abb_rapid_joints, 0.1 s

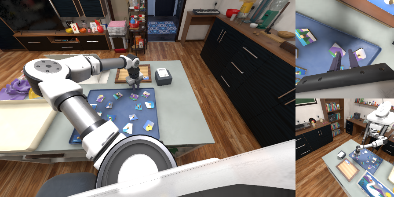R joints -43 109 109 102 74 68 -77, 751 -36 71, 1 0 -100, 42 -91 1, 23. Torso joints 627. Base. Camera 243 -15 610, 59 -13 -80, -21 -98 0
MoveAbsJ [-43.1,109.4,108.8,101.5,73.8,68.3,-77.2], vmax, fine, tool0;
g_MoveTo 23.4;
Set_torso [627.3];
Set_base [0.0,0.0,0.0];

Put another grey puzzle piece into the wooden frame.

MoveAbsJ [-52.1,108.4,104.4,114.6,78.3,69.8,-70.5], vmax, fine, tool0;
Set_base [0.0,0.1,0.0];
